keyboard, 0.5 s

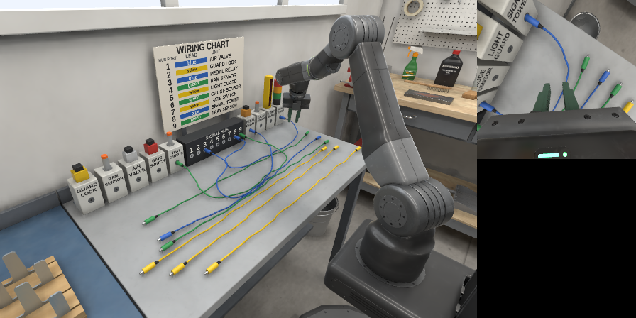R 249 465 1137, 2 97 25, 99 1 -12, 21. Base. Camera 556, 1 51 86, 100 -1 0

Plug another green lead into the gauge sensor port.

> d69 f44 w27 e21
